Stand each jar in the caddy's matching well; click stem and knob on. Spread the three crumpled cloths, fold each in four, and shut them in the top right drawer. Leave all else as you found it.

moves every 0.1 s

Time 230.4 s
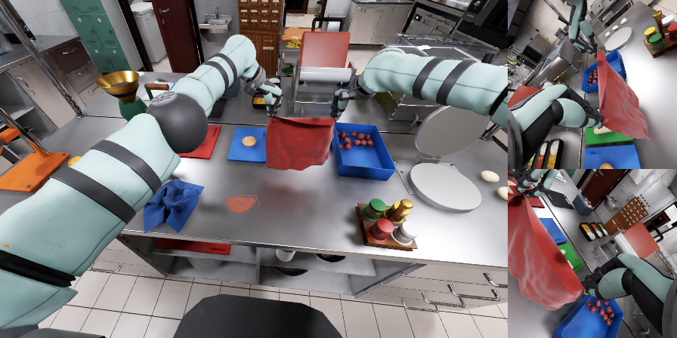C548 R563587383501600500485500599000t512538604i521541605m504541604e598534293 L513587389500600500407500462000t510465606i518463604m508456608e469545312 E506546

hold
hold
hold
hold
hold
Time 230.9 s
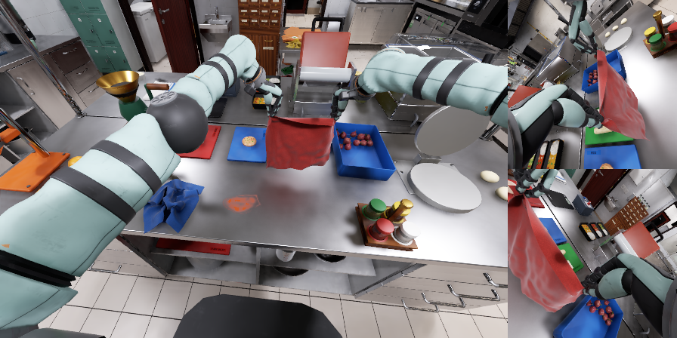C548 R563587383501600500485500599000t512538604i521541605m504541604e598534293 L513587389500600500407500462000t510465606i518463604m508456608e469545312 E506546

hold
hold
hold
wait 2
R499501499 L498500497500499500500e482505507
R499505499 L498504496500498500500e465511512
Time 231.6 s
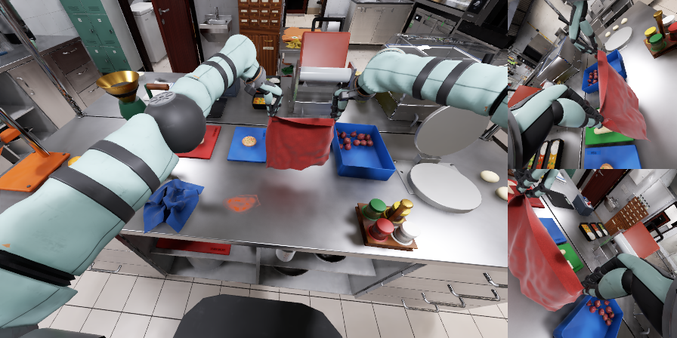C548 R563588383501600500485500599000t512538604i521541605m504541604e598534293 L513587389500600500408500462000t510465606i518463604m508456608e466545314 E506546

R498510499 L497512492500497500500
R498516499500499500500 L497515490500495499500
R499520498 L498518487500495499500
R501522495500500501500 L499520484500496499500
R501522490 L499519481
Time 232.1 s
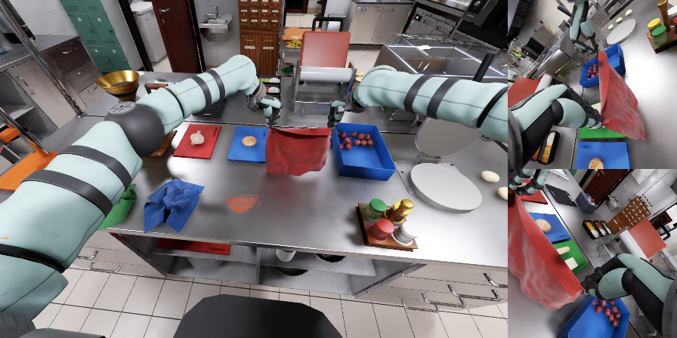C548 R564597383500600500484500599000t512538604i521541605m504541604e599539294 L513597384500600500411500454000t510466606i518463604m508456608e446552317 E506546

R499521486e505505497 L499518479500499500500
R498519483 L498518479500499500500
R498517481 L497518480499499500500
R498517480500501500500 L498517480499499500500
R498517480 L498517480
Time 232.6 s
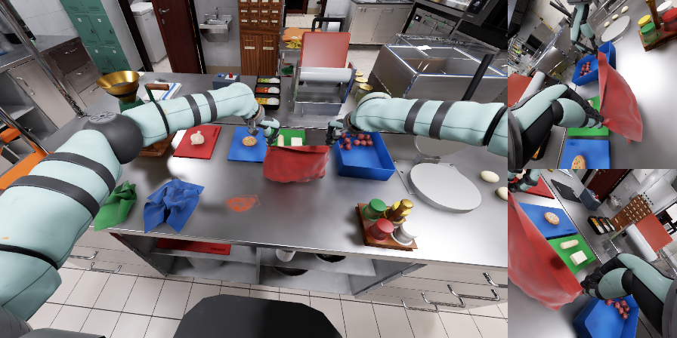C548 R563609374500600500484500599000t512538604i521541605m504541604e603541291 L512608374500600500412500452000t510466606i518463604m508456608e435556317 E506546

R499517481 L498517480500499500500
R498517480 L498518480e490504498
R498517480 L498518480500499500500e491504498
R499517481500501500500 L498517480e493506498
R498517481 L498518480499499500500e494507498
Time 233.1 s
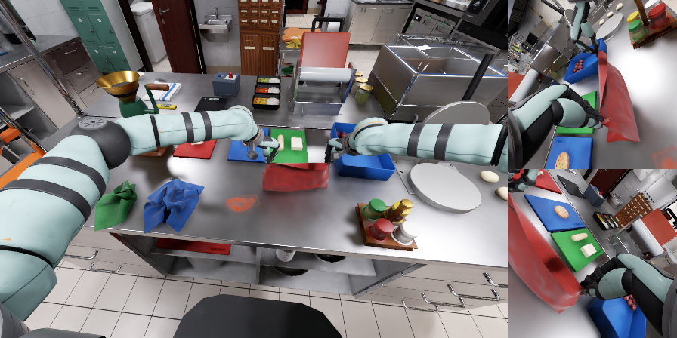C548 R563619364500600500485500599000t512538604i521541605m504541604e608544288 L512619364500600500413500451000t510466606i518463604m508456608e429559316 E506546

R498517481 L498518481
R498517480 L498518481500499500500
R498517480 L498517480500499500500
R498517481499501500500 L498518480
R499517481 L498517481500499500500
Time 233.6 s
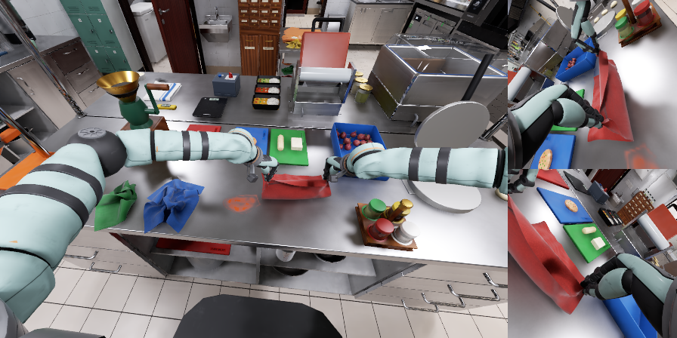C548 R562630354500600500486500599000t512538604i521541605m504541604e612550285 L511629354500600500414500449000t510466606i518463604m508456608e426563315 E506546

R498517480 L498518481500498500500
R498517480e504512495 L498517480
R499516480e503511496 L498517479
R498515480e504510495 L498516478500499500500
R498514478500501500500 L498514477
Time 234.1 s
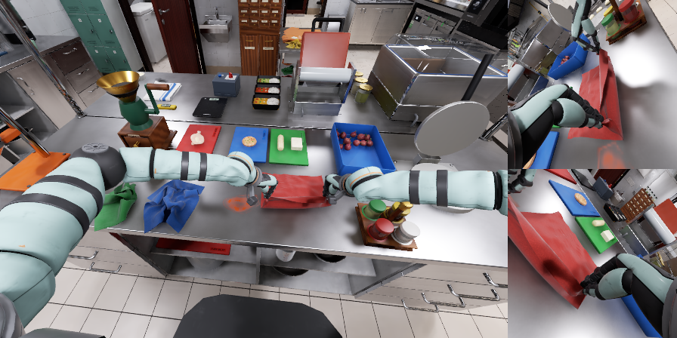C548 R561639344500600500487500599000t512538604i521541605m504541604e614556281 L510639343500600500415500447000t510466606i518463604m508456608e423571313 E506546

R498512477 L497511477
R498509476 L497509475
R498507475 L498508474
R498507474 L498507474
R498508475 L497508475
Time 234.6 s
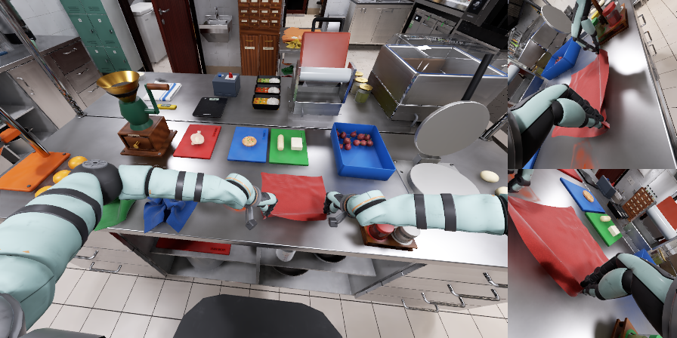C547 R561645331500600500487500599000t512538604i521541605m504541604e618562276 L509645330500600500415500447000t510466606i518463604m508456608e419578309 E506546

R498510480 L498511480
R499512487 L499513486
R499510493 L499510492
R499506497 L499507496
R499503498
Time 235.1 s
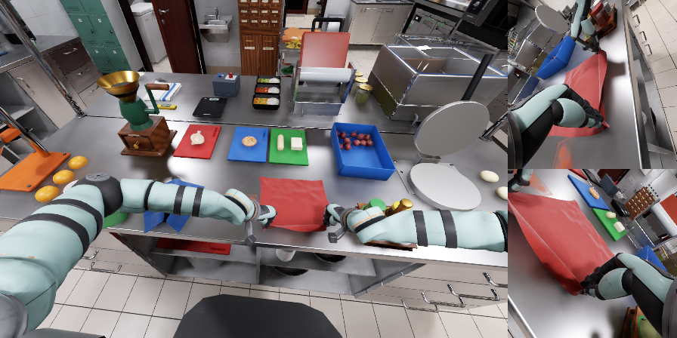C547 R560651325500600500487500599000t512538604i521541605m504541604e619567273 L509651324500600500415500447000t510466606i518463604m508456608e419584306 E506546

Re498499503
hold
hold
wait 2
R500499500 L500499500
hold
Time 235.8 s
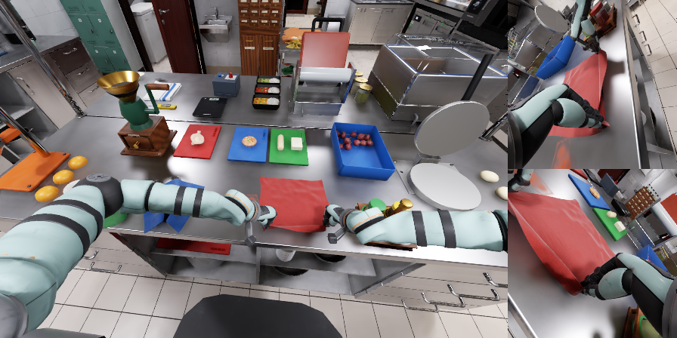C547 R560651325500600500487500599000t512538604i521541605m504541604e619567274 L509651324500600500415500447000t510466606i518463604m508456608e419585306 E506546

R499499500
hold
R499498499
hold
Rt503514495i496490496m500498499 Lt504480493i499505497m496510494
Rt502502498i497499498m500506500 Lt503493497i500495501m496502496
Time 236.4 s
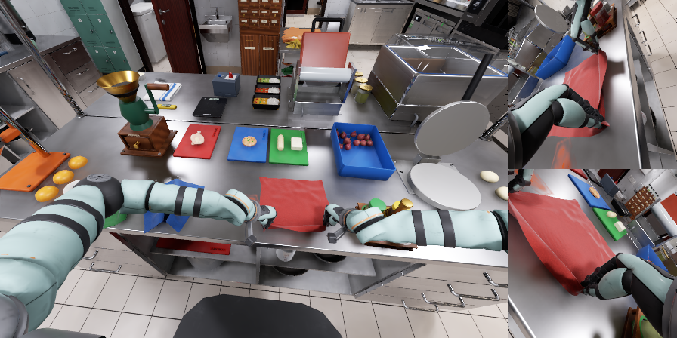C547 R560651325500600500487500599000t511538604i520542605m504541604e619567274 L509651324500600500415500447000t509465605i517462604m504456608e419585306 E506546

Rt501488500i498511500m500514501 Lt503508499i501484502m498490498
Rt502484500i498516500m500515501 Lt504514499i500481501m500486498
Rt503483500i499518499m500512501 Lt504516499i500482500m500487498
Rt501490500i499511499 Lt501510499i500491500m500493499
Rt500496500 Lt500504500i500497500m500498500
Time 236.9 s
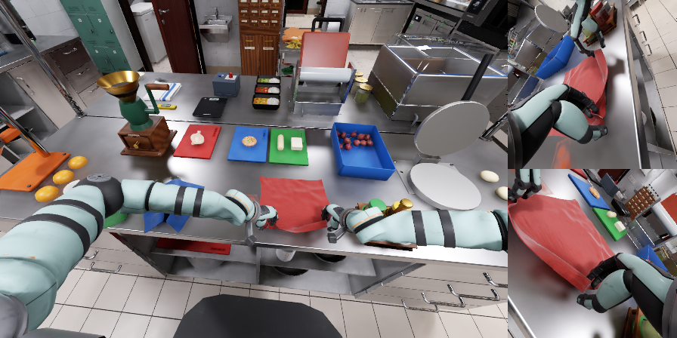C547 R560651325500600500487500599026t513520604i518559605m504558605e619567274 L509651324500600500415500447025t513479604i518442605m503441605e419585306 E506546

hold
Rt500501500 Lm500501500
Lt500499500m500501500
Ri500499500
Rm499500500
hold
Ri500499500
hold
Rm501500500
hold
R500497499 L499497499
R500494498 L498495498
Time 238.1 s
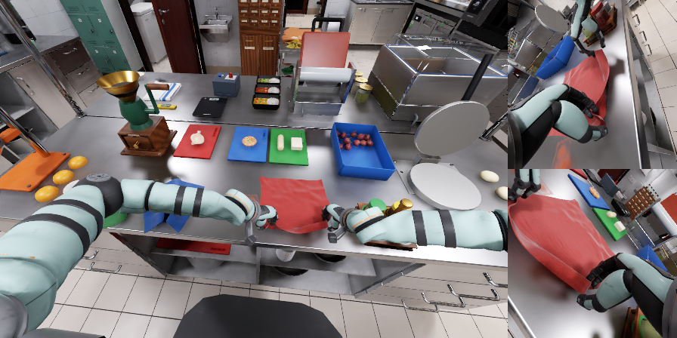C547 R560651325500600500487500599025t513521604i517558605m504558605e619566274 L509651324500600500415500447024t513479604i518442605m503442605e419584306 E506546

R501489496501500499500 L496490497
R502482495 L493484495500499499500
R501476493 L490480495501498500500
R499473492 L487478496500496500500e487486501
R497471492 L484477497500495500500
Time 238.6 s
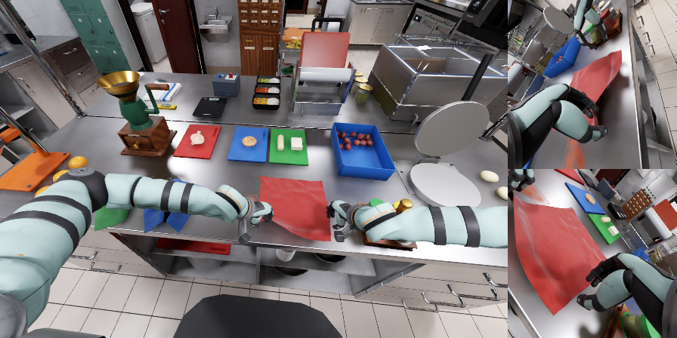C547 R561640322500600501488500599025t513521604i517558605m504558605e622560271 L504642322501600500418501443024t513479604i518442605m503442605e413580306 E506546

R497470493 L483477498500495500500
R497470493 L483477498500495500500
R497470493e503479497 L483476498500494500500
R497472493e502481497 L485478498500495500500
R497475493e503483496 L486481498500496500500
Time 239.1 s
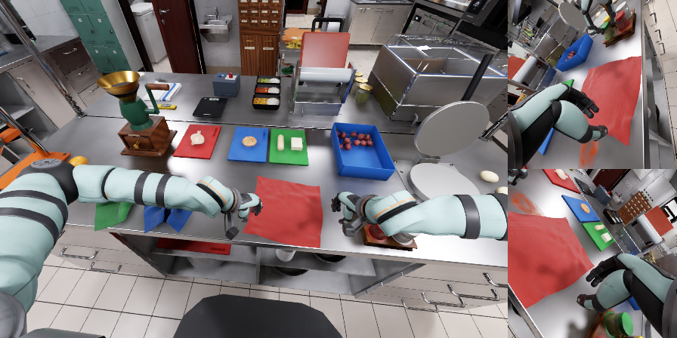C547 R560626319500600501488500599025t513521604i517558605m504558605e624550269 L496631321501600500423501436024t513479604i518442605m503442605e405572305 E506546

R498480494 L489484498500496500500
R499487496 L493489498
R499492498 L496494499500499501500
hold
hold
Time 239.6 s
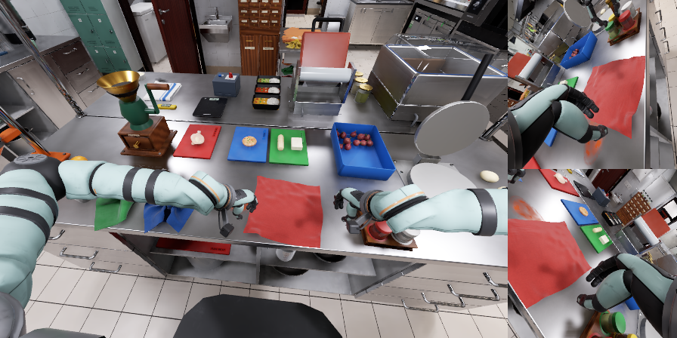C547 R559620318500600500487500599025t513521604i517558605m504558605e625546267 L493626321500600500426500433024t513479604i518442605m503442605e402569304 E506546

hold
hold
B500502500
B500511500
B500524500
B501536500
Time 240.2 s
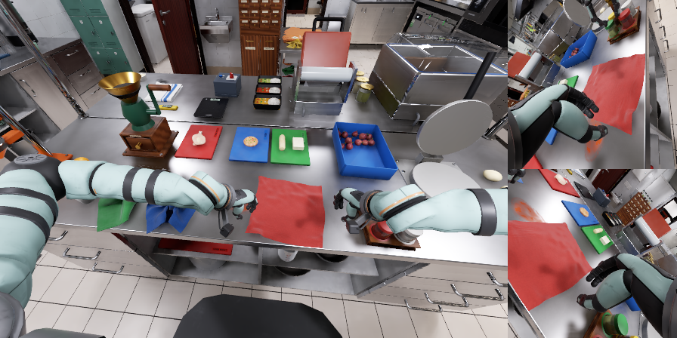C547 R558620318500600500487500599025t513521604i517558605m504558605e621546268 L491626321499600501426500433024t513479604i518442605m503442605e398569305 E506546

B501546501
B501554501
B501560501
B501563500
B501563500
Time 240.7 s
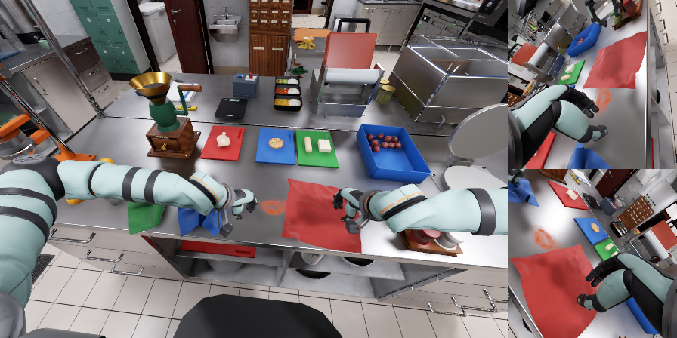C548 R559620318501600500487500599025t513521604i517558605m504558605e621546268 L493626321500600500426500433024t513479604i518442605m503442605e398569305 E506546

B501561501
B501556501
B501550501
B500541501
L503498498500500500500 B500530500
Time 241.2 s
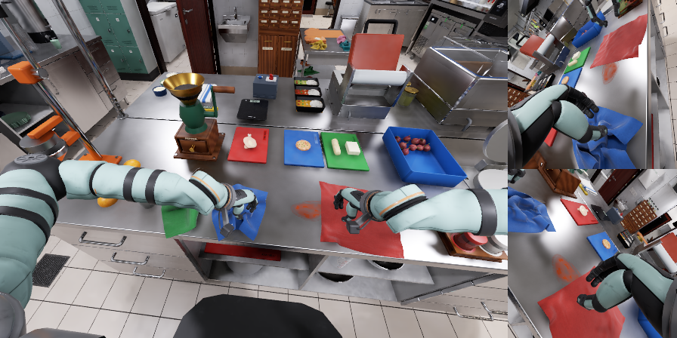C548 R560620318501600500487500599025t513521604i517558605m504558605e627546267 L494626321501600500426501433024t513479604i518442605m503442605e404569304 E506546

B500518500
L506498498
hold
hold
hold
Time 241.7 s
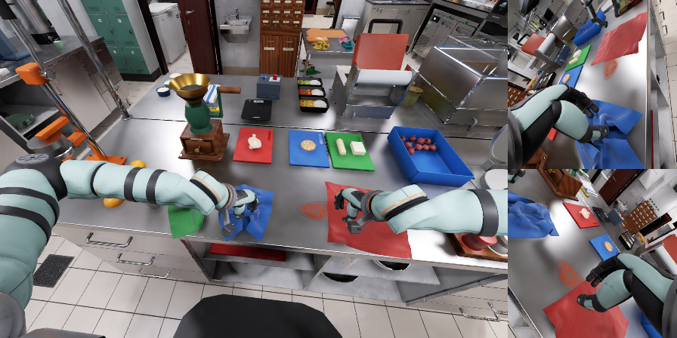C547 R559620318500600500488500599025t513521604i517558605m504558605e624546267 L493626321500600500426500433024t513479604i518442605m503442605e401569305 E506546

hold
hold
hold
hold
hold
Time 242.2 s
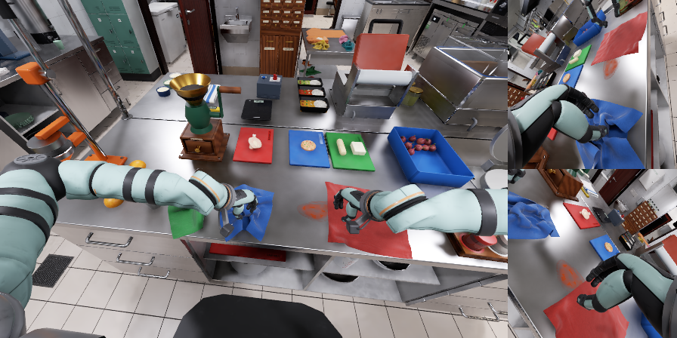C547 R559620318501600500487500599025t513521604i517558605m504558605e625546267 L493626321501600500426501433024t513479604i518442605m503442605e402569304 E506546

R497500499500499500500t500498500i500502500m500502500 L499499499500499500500t500502500i500499500m500498500
R490501499500497500500t500496500i500504500m500504500 L496501499500498500500t500504500i500496500m500496500
R480502500500495500500 L492503500500497500500
R471504501500493500500 L488504500500496500500i500498500
R465505501500491500500 L486506500500494500500
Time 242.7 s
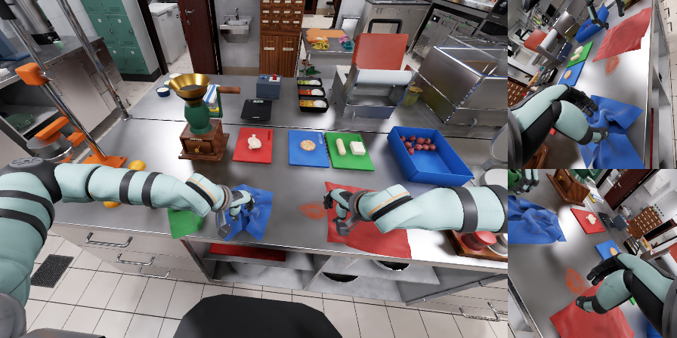C547 R551622318500600500480500598032t513517604i518562605m504562605e621549273 L490628321500600500429500430031t513483604i518438605m503439605e399570303 E506546

R461506501500490500500 L485506500500493500500
R460507501500490500500e476514528 L484507500500493500500
R460507501500490501500e473512527 L485508500500493500500
R460507500501490501500e472511525 L486509500500493501500
R460507500501489500500e471512523 L487511501500494501500
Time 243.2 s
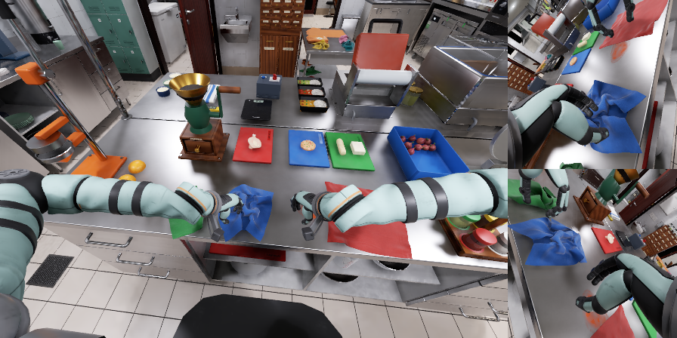C548 R532626319500600500464500593032t513517604i518562605m504562605e608556288 L483632322500600500438500422032t513483604i518439605m503438605e395572298 E506546

R460507501500489500500 L489513500500494500500
R460508501500490501500 L491514499500495500500
R463511500500490501500 L494515499500496500500
R466517500500491501500 L496516499500496500500
R473525500500493501500 L499517499
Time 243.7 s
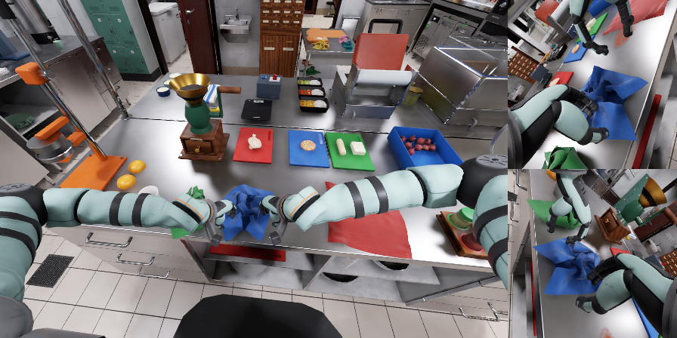C548 R509633320500600500445500584032t513517604i518562605m504562605e592564297 L478642322500600499446500416032t513483604i518439605m503438605e393578294 E506546

R481531500501495500500e480524503 L501517499501499500500
R488532500501497500500e485522500 L501515499501499500500
R493528499e490520498 L501512499500499500500
R497520499500499501500 L501508499
R498511499 L501504499
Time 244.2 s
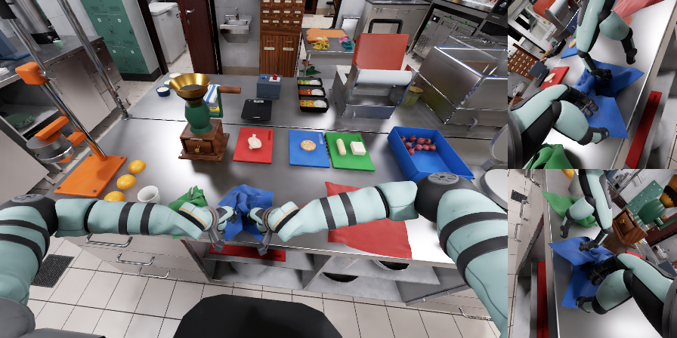C548 R502648320500600500441500581032t513517604i518562605m504562605e584575298 L478649322500600500448500415032t513483604i518439605m503438605e395584292 E506546

R499504499 L501501499
hold
hold
hold
R501500499 L500500499500499500500
R501501499500500499500 L500501499
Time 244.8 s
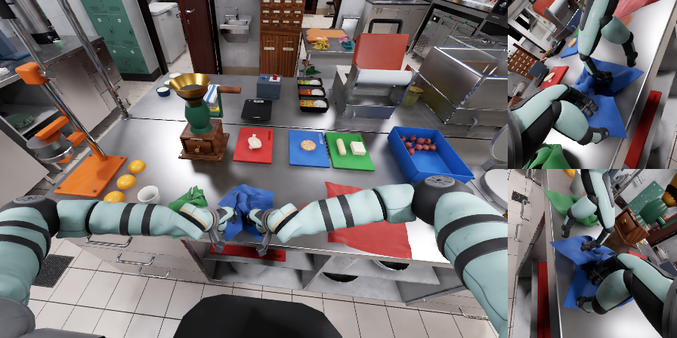C548 R502651321500600500440500580032t513517604i518562605m504562605e584576297 L478651322500600500448500414032t513483604i518439605m503438605e395584292 E506546

R500502499 L500502498
R500502499 L500502498
R501502499 L500502499
R501502499 L500502499
R500502499 L501502499
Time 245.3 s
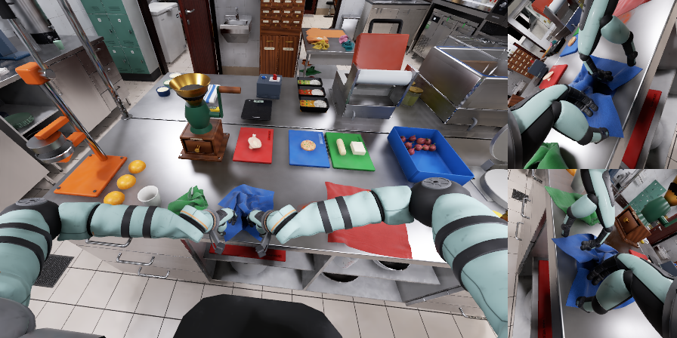C548 R502652320501600500440500580032t513517604i518562605m504562605e583577297 L477652322500600500448500414032t513483604i518439605m503438605e395585291 E506546

R500502499 L501502499
R501502499 L500501499
R501502499 L500501499
R500502499 L500502500
R500502499 L501502499
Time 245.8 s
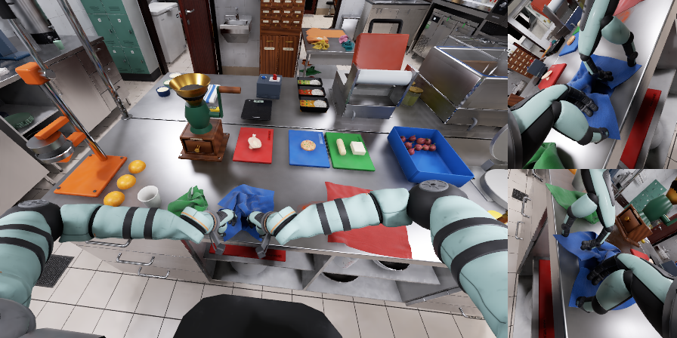C548 R502654320501600500440501580032t513517604i518562605m504562605e583579297 L477654322500600500448500414032t513483604i518439605m503438605e395586291 E506546

R501502499 L501502499
R501502499i500500501 L500502499
R500499499 L500499499
hold
hold
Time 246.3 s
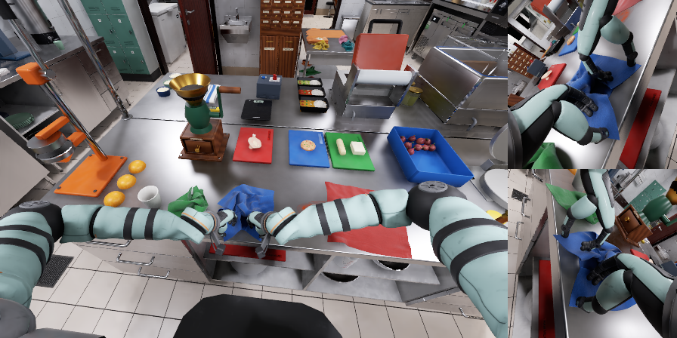C547 R501654321500600500440500580032t513517604i517561605m504562605e583579297 L478655322500600500448500414032t513483604i518439605m503439605e395587291 E506546

R501499499i501500500 Li500499501
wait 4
R501500499
L500500499
L500501499
R500501499i499500500 Li500498500
L500501499500500501500
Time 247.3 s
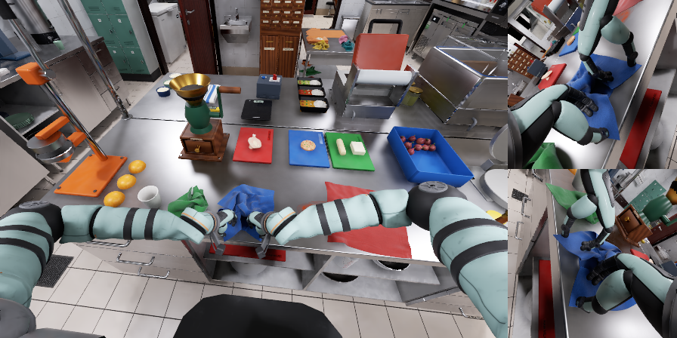C547 R501655321500600500440500580032t513517604i518561605m504562605e583579297 L478655323500600500448500414032t513483604i518439605m503439605e395587291 E506546

R501500499
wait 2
Rt500502500i500498500m500498500 Lt500498500i500501500m500502500
Rt500504500i500495500m500495500 Lt500495500i500505500m500505500
Rt500504500
Rt500504500i500495500m500495500 L500502499t500496500i500505500m500505500
Rt500503500i500495500m500495500 Lt500496500i500505500m500505500
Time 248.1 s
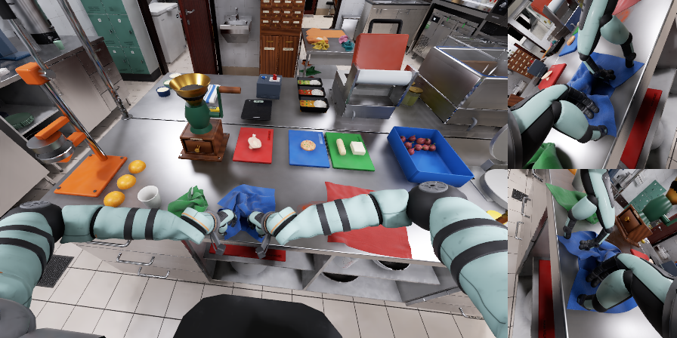C547 R501654321500600500440500580024t513521604i517557605m504557605e583579297 L478655323500600500448500414023t513479604i518443605m503443605e396587291 E506546

Rt500503500i500495500m500495500 L500501498i500505500m500505500
Rt500503500i500495500m500495500 Lt500496500i500505500m500505500
Rt500503500i500495500m500495500 Lt500496500i500505500m500505500
Rt500504500i500495500m500495500 Li500505500m500505500
Rt500504500i500495500m500495500 Lt500496500i500505500m500505500
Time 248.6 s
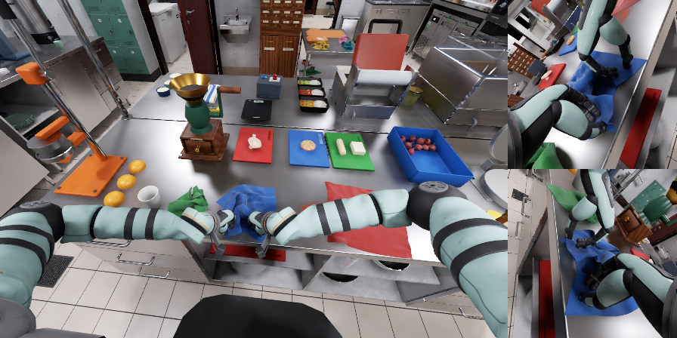C547 R502654321500600500440500580011t513526604i517549605m504549605e583579297 L478655322500600500448500414010t512474604i518451605m503452605e396587291 E506546

Rt500504500i500495500m500495500 Lt500496500i500505500m500505500
Rt500504500i500495500m500495500 Lt500496500i500505500m500505500
Rt500504500i500495500m500495500 Lt500496500i500505500m500505500
Rt500504500i500495500m500495500 L500502499t500495500i500505499m500505500
R500501499t500504500i500495499m500495500 Lt500495500i500506499m500505500
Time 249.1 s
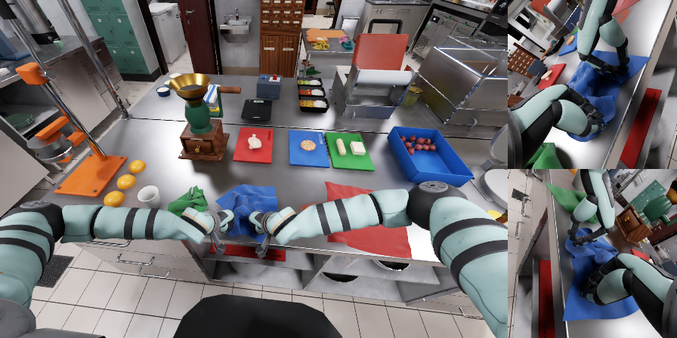C547 R502655321500600500440500580000t513532604i517542605m504541606e583579297 L478655322500600500448500414000t512469605i518457606m503459605e396587291 E506546

Rt499504500i500495498 L500501499t500497500i500504499m500502500
Rt500505500m500497500 Lt501495498i499505498m500501499
Rt500506500i500498499 Lt501490497i498508497m500503498
Rt500507499 Lt502488496i498509497
Rt500508499
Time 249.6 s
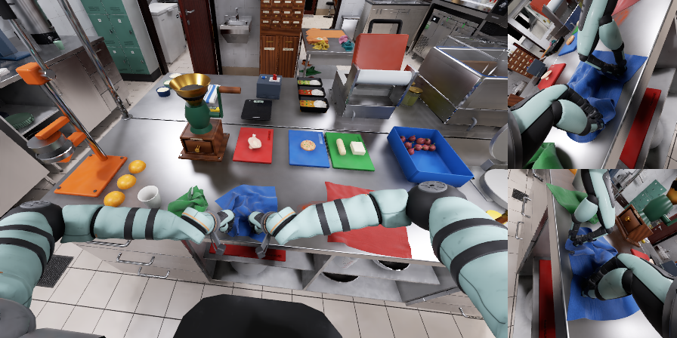C547 R501655321500600500440500580000t512534606i518540605m504538606e583579297 L478655322500600500448500414000t512468605i517458605m503462604e396587291 E506546

Rt501507498i500499500m500498499
Rt502511496i499496499m500497498 Lt502488496m501502499
Rt502514495i499493497m500496497
Ri499492497
hold
hold
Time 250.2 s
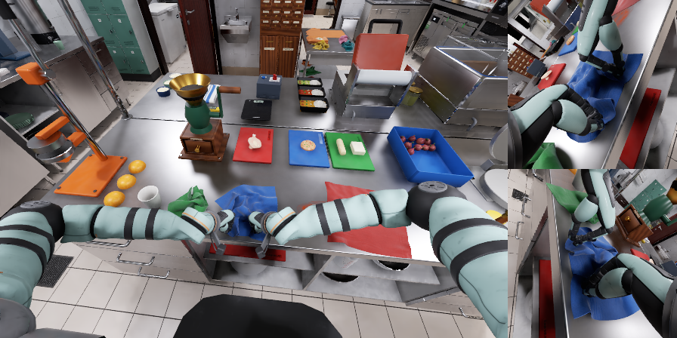C547 R501655321500600500440500580000t512537605i518541605m503538605e583579297 L478655322500600500448500414000t511469605i517458605m504463604e396587291 E506546

hold
R501501499
hold
L500502500
hold
hold
L500501499
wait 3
R501500499t502514496i498492497 L499500500t502486495i500510496m500502499
R501498499t503518493i498489495m501495497 L499499500t503482493i499512494m500503498
R501496500 L499496499
